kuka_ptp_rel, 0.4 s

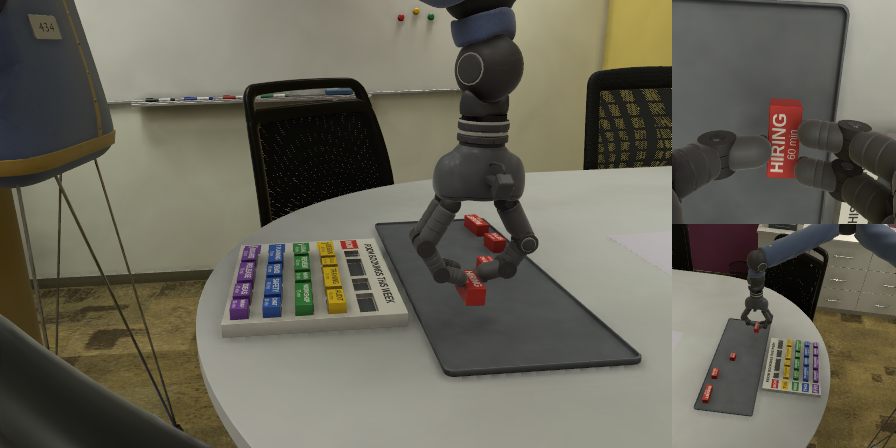R joints 104 43 -122 86 -70 13 -52, 836 -394 72, -4 1 -100, -100 -8 4, 17, tips 0 -21 158, 15 19 160, -15 19 159. Torso joints 639. Base. Camera 691 -1073 359, -4 96 -29, 100 3 -3

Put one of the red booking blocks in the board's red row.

PTP_REL {A1 0.48, A2 4.00, A3 1.79, A4 12.00, A5 -1.93, A6 -2.13, A7 6.58}
GRIP(2.2)
